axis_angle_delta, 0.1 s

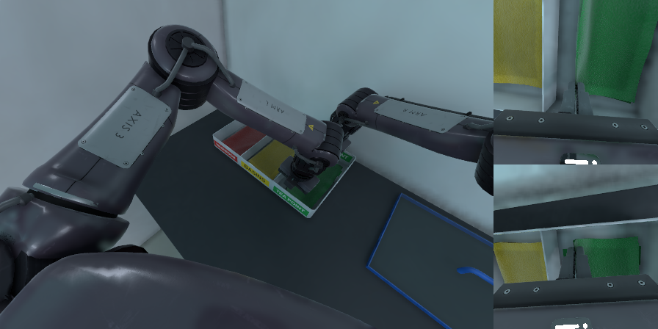R 683 -106 866, 30 7 -95, -43 -88 -20, 3. L 492 -15 865, 24 9 -97, -43 -88 -19, 3. Base. Camera 129 23 1410, 58 19 -79, 31 -95 0

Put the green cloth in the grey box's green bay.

right position: 0.6 1.3 -1.3; rotation: 0.84 -0.55 0.00 2.5; gripper: 1.6
left position: 0.6 1.3 -1.3; rotation: 0.83 -0.55 0.00 2.5; gripper: 1.6
base: 0.0 0.0 0.0
